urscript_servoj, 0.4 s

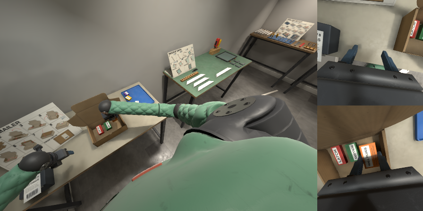R joints 33 24 -55 105 27 -95 58, 703 -27 102, 26 -1 -97, -3 -100 0, 40. L joints 26 64 -56 128 35 -73 61, 582 319 146, 37 0 -93, -1 -100 0, 70. Torso joints 932. Base. Camera 122 -41 844, 49 -38 -79, -60 -80 1
servoj([0.5691, 0.4184, -0.9663, 1.8257, 0.4781, -1.6533, 1.0160]) # right
rq_move(161) # right
servoj([0.4554, 1.1207, -0.9835, 2.2308, 0.6190, -1.2714, 1.0626]) # left
rq_move(93) # left
set_torso([0.932])
set_base([0.000, 0.000, 0.0000])

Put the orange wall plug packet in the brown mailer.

servoj([0.5484, 0.3828, -0.9931, 1.6717, 0.4376, -1.5079, 0.9639]) # right
rq_move(180) # right
servoj([0.4546, 1.1202, -0.9841, 2.2314, 0.6171, -1.2715, 1.0635]) # left
set_base([0.000, 0.000, 0.0007])
